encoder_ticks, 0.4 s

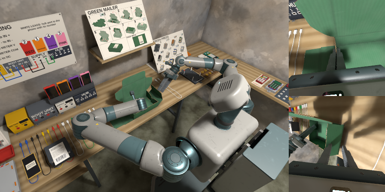R joints 81 56 -81 107 -67 63 -135, 578 -170 97, 0 65 -76, 0 -76 -65, 39. L joints 91 33 -105 126 40 -84 102, 626 114 36, 66 1 -75, 0 -100 0, 2. Torso joints 598. Base. Camera -53 494 951, 55 -44 -71, -61 -79 2
2974,2681,1132,3264,1287,2768,511,39,3078,2418,850,3487,2502,1090,3205,2,598,0,0,2048

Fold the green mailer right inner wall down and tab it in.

2954,2614,1125,3286,1243,2685,586,59,3078,2419,850,3485,2507,1099,3198,0,598,0,0,2048
